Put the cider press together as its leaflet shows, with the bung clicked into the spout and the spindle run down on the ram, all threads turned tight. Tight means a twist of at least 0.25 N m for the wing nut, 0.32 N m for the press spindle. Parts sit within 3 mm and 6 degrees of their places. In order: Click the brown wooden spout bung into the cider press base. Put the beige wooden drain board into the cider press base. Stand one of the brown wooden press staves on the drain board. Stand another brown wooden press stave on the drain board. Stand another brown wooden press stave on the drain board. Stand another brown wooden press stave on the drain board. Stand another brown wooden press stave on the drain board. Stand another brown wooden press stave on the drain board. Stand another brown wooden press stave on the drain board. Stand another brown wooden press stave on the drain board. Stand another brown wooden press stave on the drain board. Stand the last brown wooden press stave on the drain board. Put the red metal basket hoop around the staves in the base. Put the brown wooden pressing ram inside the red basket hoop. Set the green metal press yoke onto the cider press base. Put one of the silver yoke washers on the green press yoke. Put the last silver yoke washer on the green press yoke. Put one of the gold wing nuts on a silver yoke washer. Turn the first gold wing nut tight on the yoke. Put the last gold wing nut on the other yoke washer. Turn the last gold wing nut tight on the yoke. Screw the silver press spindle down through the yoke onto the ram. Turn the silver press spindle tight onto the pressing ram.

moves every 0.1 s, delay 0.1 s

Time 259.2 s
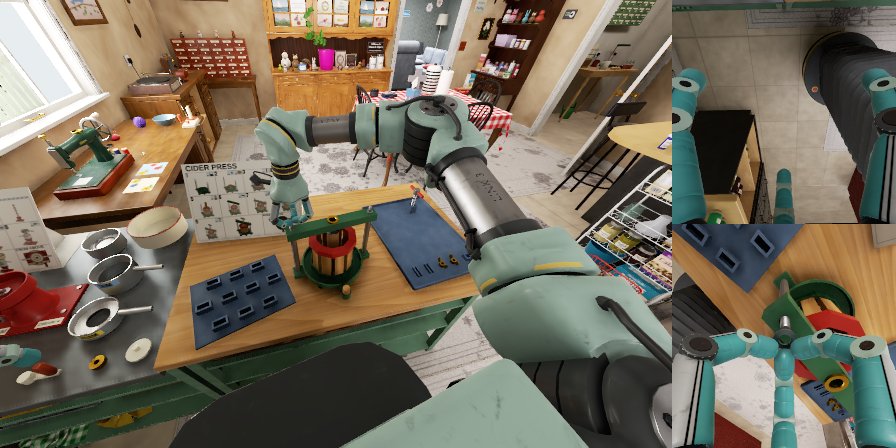C543 R477604359501600500574499567005t500485632i512508632m498501631e548538342 L394579256500600500574500567142t500582647i571459647m429459647e365548204 E478543

R502513500501500500500
R502513500
R502512499
R502512499
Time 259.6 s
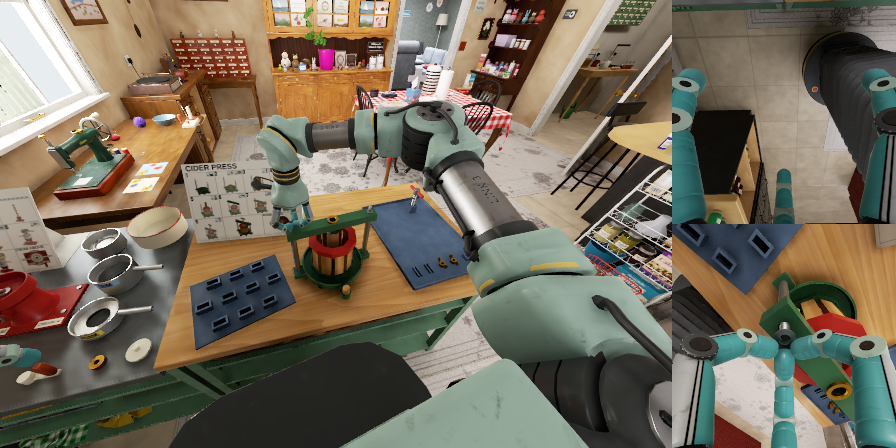C543 R477608359501600501574499567005t500485632i512508632m498501631e548540342 L394579256500600500574500567142t500582647i571459647m429459647e365548204 E478543

R502513499
R502512499
R502510499
R502506499
